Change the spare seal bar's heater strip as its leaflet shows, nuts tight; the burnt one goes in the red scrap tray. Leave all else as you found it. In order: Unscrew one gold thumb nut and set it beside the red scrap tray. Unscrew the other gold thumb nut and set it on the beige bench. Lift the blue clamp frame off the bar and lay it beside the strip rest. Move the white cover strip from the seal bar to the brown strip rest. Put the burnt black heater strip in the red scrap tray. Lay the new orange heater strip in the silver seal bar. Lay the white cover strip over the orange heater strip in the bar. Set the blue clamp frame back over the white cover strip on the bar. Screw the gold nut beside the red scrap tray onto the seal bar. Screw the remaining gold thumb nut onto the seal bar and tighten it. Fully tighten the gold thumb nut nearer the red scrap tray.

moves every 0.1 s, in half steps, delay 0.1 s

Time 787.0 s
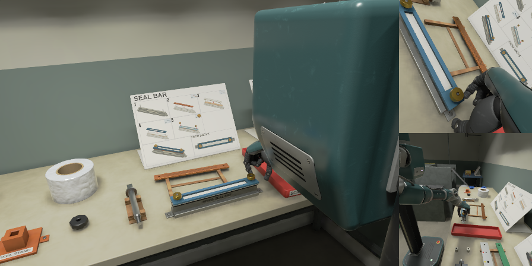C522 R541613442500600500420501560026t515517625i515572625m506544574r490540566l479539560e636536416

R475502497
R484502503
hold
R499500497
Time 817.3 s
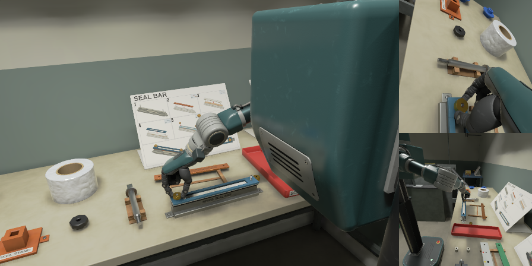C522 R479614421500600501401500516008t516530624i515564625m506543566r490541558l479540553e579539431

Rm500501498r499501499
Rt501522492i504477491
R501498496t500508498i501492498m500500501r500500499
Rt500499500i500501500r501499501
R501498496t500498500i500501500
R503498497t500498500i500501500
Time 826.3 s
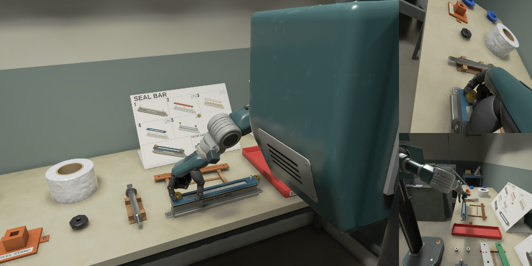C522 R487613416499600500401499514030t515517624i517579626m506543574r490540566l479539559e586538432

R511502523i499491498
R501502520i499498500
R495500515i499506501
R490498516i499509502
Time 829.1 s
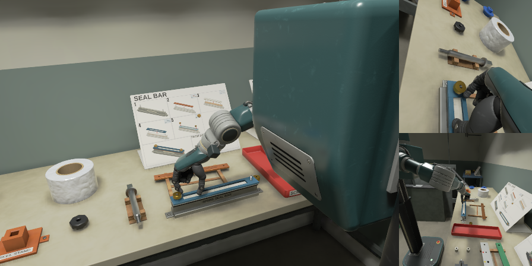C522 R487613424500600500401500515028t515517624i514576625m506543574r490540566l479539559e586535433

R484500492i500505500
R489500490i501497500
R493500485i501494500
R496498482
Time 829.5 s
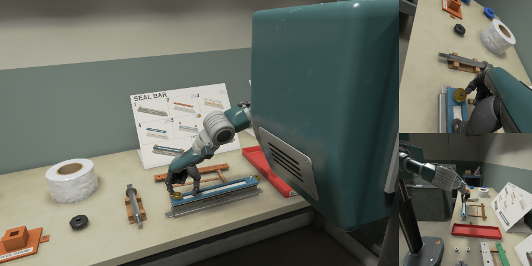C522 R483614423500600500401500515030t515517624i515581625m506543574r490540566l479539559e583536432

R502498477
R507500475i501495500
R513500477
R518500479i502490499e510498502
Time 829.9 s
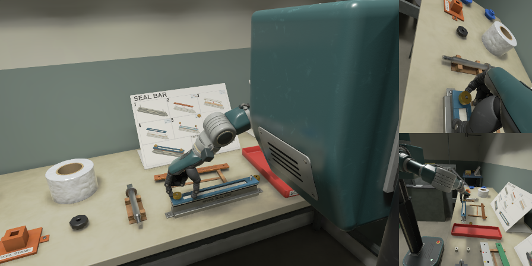C522 R484613419499600500401499515032t515517624i514584626m506543574r490540566l479539559e583538432

R522502487i502487499
R523502496i501484499
R521502506i500484498
R518502515i499488498
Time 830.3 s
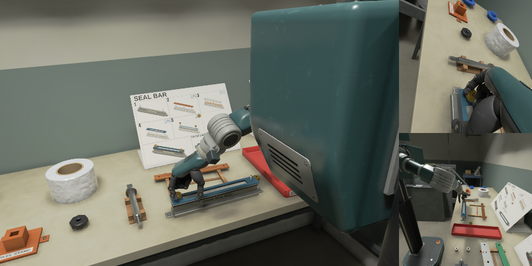C522 R487613416499600500401499514028t515517624i517577625m506543574r490540566l479539559e586538432

R511502523i498492499
R503500522i498498500
R496500518i498503501
R490500516i499505501
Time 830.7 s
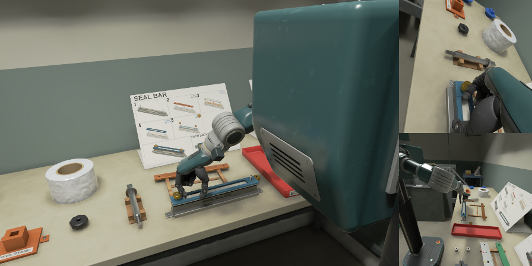C522 R489614421500600500401500515023t515517624i515566624m506543574r490540566l479539559e588536432

R486500514i499507501
R483500511i499510501
R479500505i499511502
R479500499i499511501
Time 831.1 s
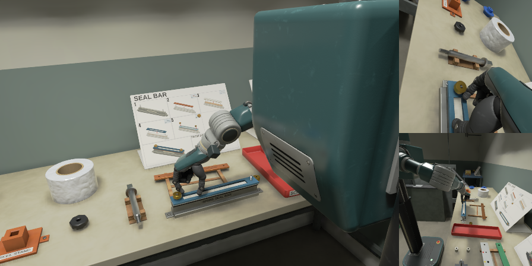C522 R487614424500600500401500515025t515517624i515570624m506543574r490540566l479539559e586535433

R484500492i500507501
R490500488
R493498485i501499500
R494498483i500497499
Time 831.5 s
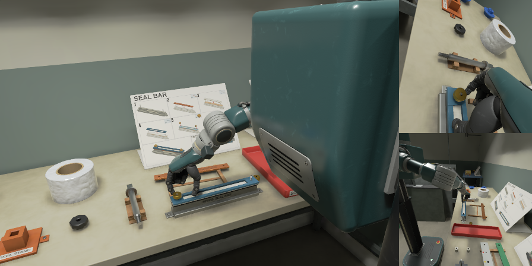C522 R483614423500600500401500515030t515517624i514580626m506543574r490540566l479539559e583536433

R481502487i500496499
R469504491i501496500
R476502495
hold
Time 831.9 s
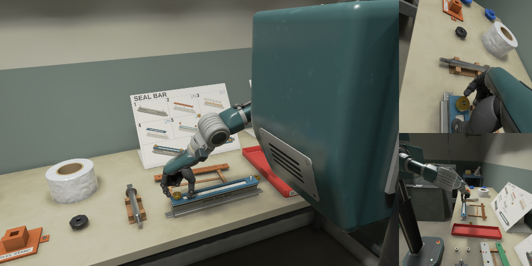C522 R479614421500600500401500515028t515517624i515576625m506543574r490540566l479539559e579537432

hold
hold
hold
hold
R503498499
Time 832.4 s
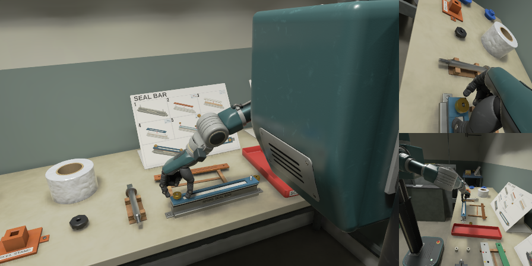C522 R479614421500600500401500515028t515517624i515576625m506543574r490540566l479539559e579537432

R509496499e505486504
R513496500e509488503
R516498497
R521500482
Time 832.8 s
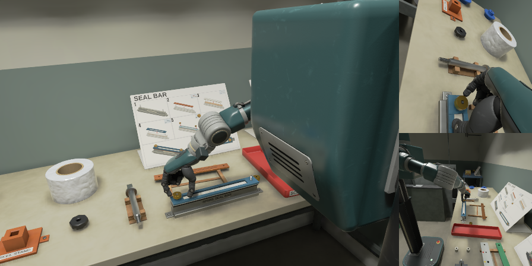C522 R481613421500600500401500515028t515517624i515576625m506543574r490540566l479539559e580536432

R528500470
R534502472
R538502484i501489499
R531502509i500484499
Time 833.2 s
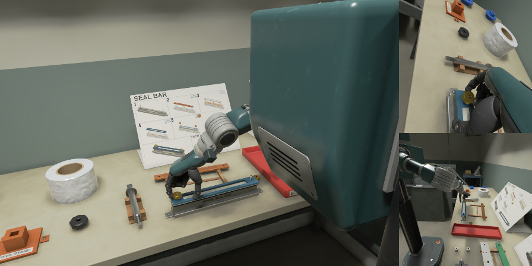C522 R486613416499600500401499515034t515517624i516588626m506543574r490540566l479539559e587538432

R518502532i499483499
R497502548i497487499
R479502556
R463502531i497503500
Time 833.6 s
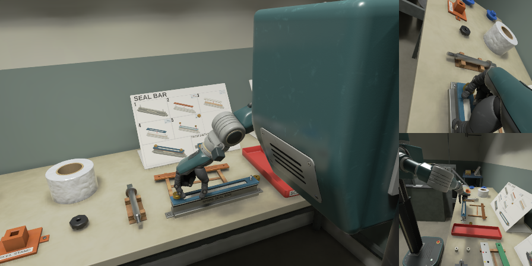C522 R489613420499600500401499514023t515517624i517566624m506543574r490540566l479539559e588536432

R462500505i499505500e466494500
R475496482i500507501e475498499
R492496469
R509498463i500504501
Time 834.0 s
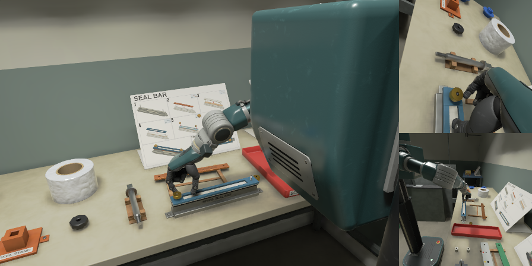C522 R482613424500600500401500515026t515517624i515572625m506543574r490540566l479539559e582534433

R525500462
R533502469
R538502484i502489499
R531502509i501484499
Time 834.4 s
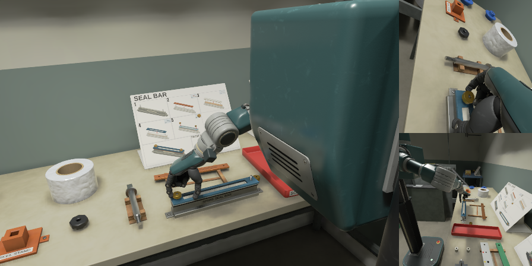C522 R485613417499600500401499515034t515517624i514589626m506543574r490540566l479539559e585537432

R518504532i500481499
R497502548i499486499
R481504557i497489499
R466502541i497502500
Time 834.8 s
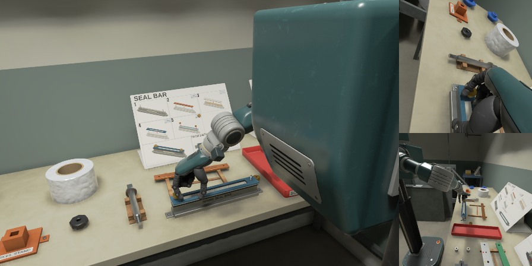C522 R488613421499600500401499514022t515517624i518563623m506543574r490540566l479539559e587535433

R462502510i496507501e464494500
R474496484i498508501
R490496469i499508501
R506500466
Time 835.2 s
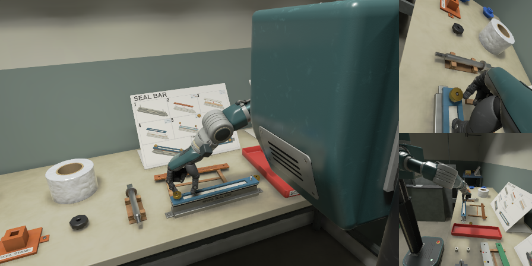C522 R482613423500600500401500515026t515517624i514573625m506543574r490540566l479539559e581535433

R515500471
R519500477
R520502480i502493500
R522502487i502489500
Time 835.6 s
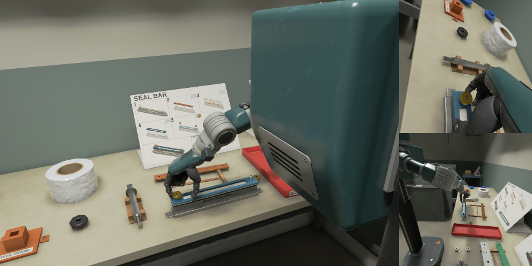C522 R484613419499600500401499515032t515517624i514585625m506543574r490540566l479539559e583536432

R524502494i502485499
R522502504i500483499
R518504515i499483499
R511502523i499490499
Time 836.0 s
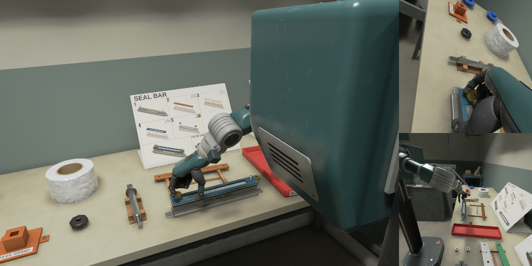C522 R487613416499600500401499514029t515517624i517577625m506543574r490540566l479539559e587537432

R504502525i498497499
R496500522i499502500
R491500518i498505501
R484500513i499507501
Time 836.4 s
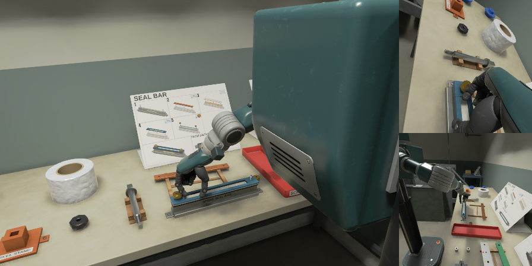C522 R489613421500600500401500515023t515517624i516566624m506543574r490540566l479539559e588535433

R481500510i498509501
R479500505i499511501e482492502
R479500499i499512501e480492501
R484500492i500508501
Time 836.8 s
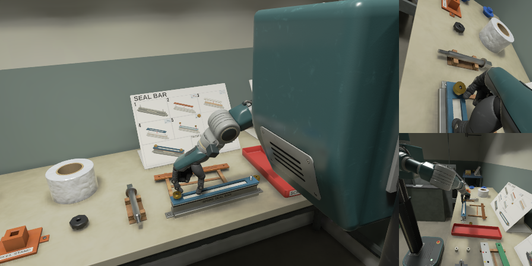C522 R486613424500600500401500515026t515517624i514572625m506543574r490540566l479539559e585534433

R490500488
R493500485i501499500
R496498482i501497500
R501498479i500496500
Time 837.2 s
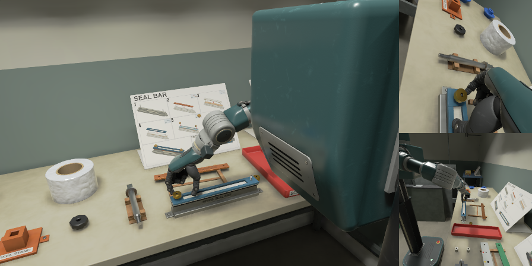C522 R483613422500600500401500515030t515517624i515580625m506543574r490540566l479539559e582535433

R507500475
R513500475i501493499
R518500479i502490499
R522502487i502487499
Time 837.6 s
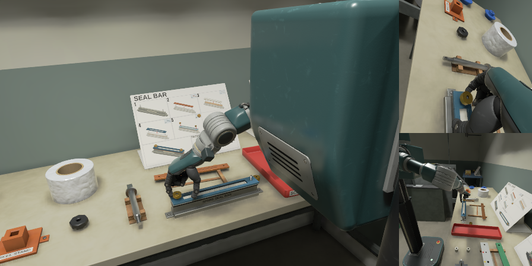C522 R484613418499600500401499515032t515517624i513585626m506543574r490540566l479539559e583536432

R522502498i501485499
R520504509i500487499
R515502516
R508502520i499500500
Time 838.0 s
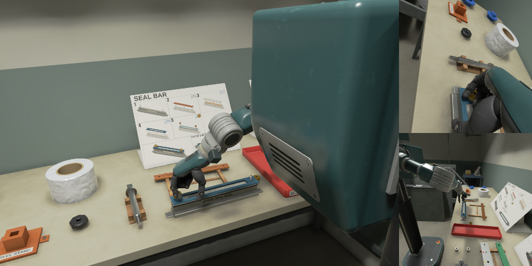C522 R488613416499600500401499515025t515517624i517569624m506543574r490540566l479539559e587537432

R500500517i499503501
R495500515i498506501
R490500516i498508501
R484500513i498510501
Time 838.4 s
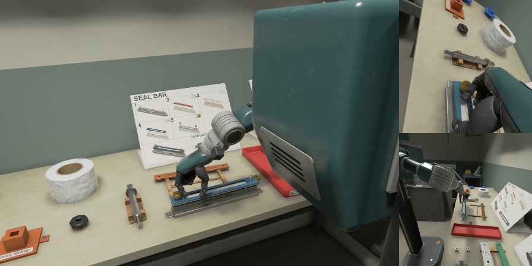C522 R489613421500600500401500515023t515517624i516567624m506543574r490540566l479539559e588535433

R481502510i499511501
R480500503i500510501
R482500498i500507501e480492501
R485498494i501503501
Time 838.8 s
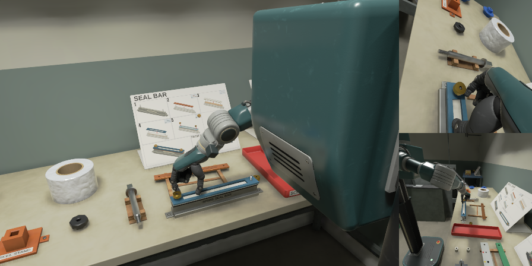C522 R486613424500600500401500515028t515517624i514578625m506543574r490540566l479539559e585534433

R489500490i500499500
R494500483i500496499
R494500481i500496499
R481502487
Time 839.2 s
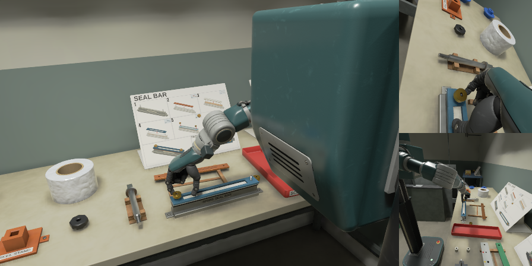C522 R483613422500600500401500515030t515517624i514579625m506543574r490540566l479539559e582535433

R469502493i501496500
R475500497
Ri500499500
R501500498
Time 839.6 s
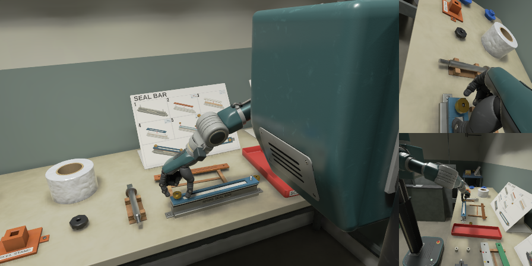C522 R479614421500600500401500515028t515517624i515576625m506543574r490540566l479539559e578535432

hold
Ri500501500
hold
R501498498
R510498497
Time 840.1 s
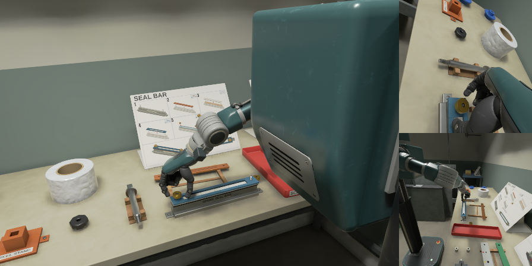C522 R479614421500600500401500515028t515517624i515576625m506543574r490540566l479539559e578535432

R516496497
R520498499
R519500494
R514500484i500499500
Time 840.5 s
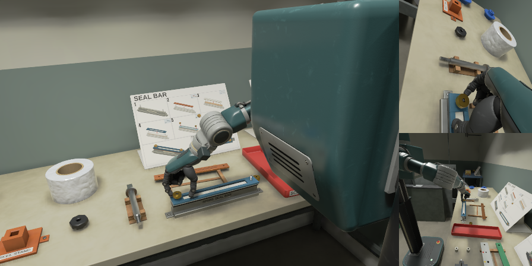C522 R482613421500600500401500515028t515517624i515577625m506543574r490540566l479539559e581535433

R512500479
R516502478i501492500
R520502486i501489500
R522502493i501487500
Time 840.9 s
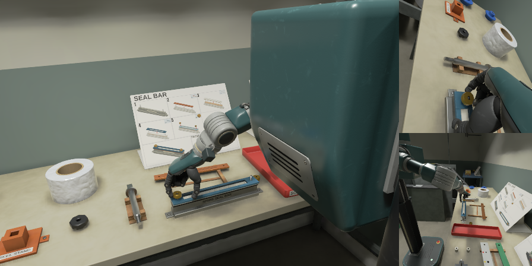C522 R484613417499600500401499515032t515517624i515584625m506543574r490540566l479539559e584536432

R520504503i500487499
R519504513i499491499
R510502519
R502500518i498502500
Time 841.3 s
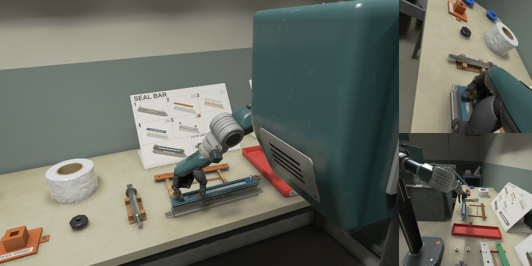C522 R489613417499600500401499515024t515517624i516569625m506543574r490540566l479539559e587537432

R496500516i498504500e494484504
R492500516i498507501e492484504
R488500515i499509501
R483500513i499510501
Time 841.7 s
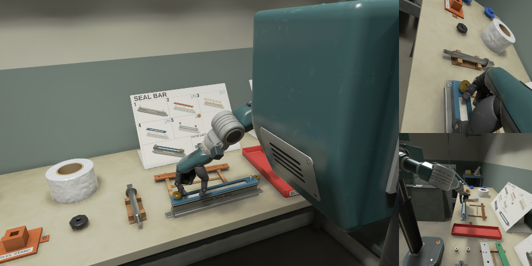C522 R489613421500600500401500515023t515517624i515567624m506543574r490540566l479539559e587534433

R481502506i500510501
R481502499i500507500
R484500496
R488498493i500499500
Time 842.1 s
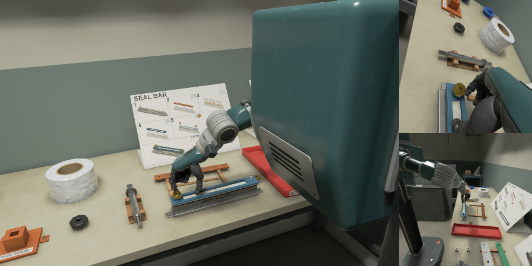C522 R485613424500600500401500515029t515517624i514579625m506543574r490540566l479539559e584533433

R490498486i501497500
R494500481i501496500
R499500478
R505500476
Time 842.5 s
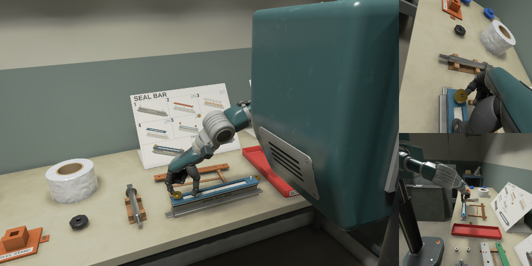C522 R483613421500600500401500515030t515517624i515580625m506543574r490540566l479539559e582535433

R510500478i501494500
R516500480i501492500
R520502486i500489500
R523502496i500488499
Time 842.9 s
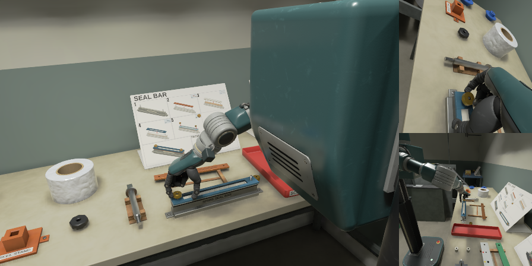C522 R484613417499600500401499515032t515517624i515583626m506543574r490540566l479539559e583536432

R521502506i499489499
R516502514i499494499
R509500516i498500500
R504500518i498503500
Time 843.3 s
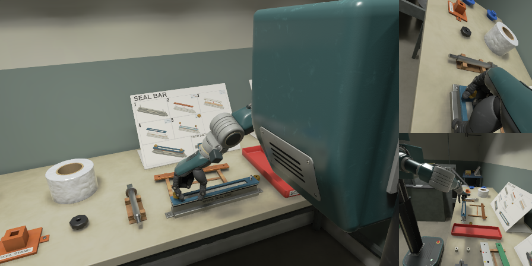C522 R489613417499600500401499515024t515517624i516568624m506543574r490540566l479539559e588536432

R498500518i498505501
R491500518i499507501
R488500515i499509501e486486503
R483500513i499511501
